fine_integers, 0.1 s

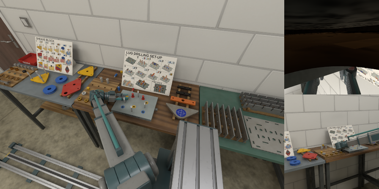R 302 -539 40, -83 -48 -28, 50 -87 0, 22. Base. Camera -21 93 785, 20 -67 -72, -96 -29 0
30183,-53872,4020,22079,5890,-16620,2168,0,0,0

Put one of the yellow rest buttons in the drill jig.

30168,-53879,4017,22076,5884,-16621,3712,3,0,1
